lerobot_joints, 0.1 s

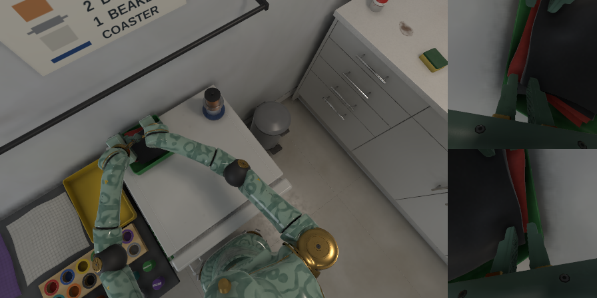R joints 89 -2 -53 44 54 -83 -29, 785 -47 911, 62 4 -78, 78 0 62, 14. L joints 92 7 -65 50 71 -71 -35, 785 53 913, 61 -22 -76, -78 1 -63, 13. Torso joints 213. Base. Camera 307 -72 1795, 25 -18 -95, -58 -82 0
{"right_j1.pos": 89.1, "right_j2.pos": -2.3, "right_j3.pos": -52.5, "right_j4.pos": 43.5, "right_j5.pos": 54.4, "right_j6.pos": -83.2, "right_j7.pos": -29.3, "right_grip.pos": 13, "left_j1.pos": 91.6, "left_j2.pos": 7.2, "left_j3.pos": -64.5, "left_j4.pos": 50.0, "left_j5.pos": 71.5, "left_j6.pos": -71.5, "left_j7.pos": -35.0, "left_grip.pos": 12, "t1.pos": 213.4, "forward.pos": 0.0, "left.pos": 0.0, "turn_left.pos": 0.0}

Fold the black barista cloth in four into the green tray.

{"right_j1.pos": 90.6, "right_j2.pos": -3.5, "right_j3.pos": -52.3, "right_j4.pos": 40.1, "right_j5.pos": 54.5, "right_j6.pos": -81.7, "right_j7.pos": -31.1, "right_grip.pos": 13, "left_j1.pos": 92.7, "left_j2.pos": 5.9, "left_j3.pos": -64.0, "left_j4.pos": 47.0, "left_j5.pos": 72.0, "left_j6.pos": -71.1, "left_j7.pos": -36.8, "left_grip.pos": 12, "t1.pos": 213.4, "forward.pos": 0.0, "left.pos": 0.1, "turn_left.pos": 0.0}
